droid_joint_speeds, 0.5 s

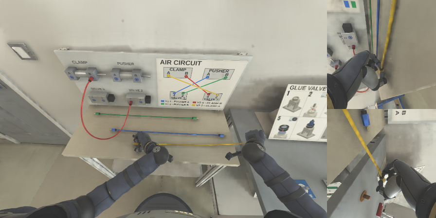R joints -16 43 -10 118 -21 -76 18, 405 -468 51, -3 -76 -64, 100 -4 0, 3, tips 18 34 106, 19 58 108, 6 45 63, -10 43 56, -22 42 51. L joints 8 10 -53 101 -47 -102 26, 416 157 3, 1 76 -64, -100 1 0, 4, tips 17 -32 107, 18 -58 108, 7 -44 74, -10 -40 66, -21 -39 60. Torso joints 794. Base. Camera 127 1 651, 64 1 -77, 2 -100 0

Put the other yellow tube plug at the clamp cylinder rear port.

[0.00, 0.00, 0.00, 0.00, 0.00, 0.00, 0.00, 1.00, 0.000, 0.000, 0.000, 0.000, 0.000, 0.000, 0.000, 0.000, 0.000, 0.000, 0.000, 0.000, 0.000, 0.000, 0.000, 0.01, -0.01, 0.00, 0.07, -0.01, -0.06, -0.07, 1.00, 0.004, -0.024, -0.016, 0.005, 0.021, -0.017, 0.000, 0.000, -0.009, 0.000, 0.001, -0.008, 0.001, 0.000, -0.008, 0.000, 0.000, 0.000, 0.000]
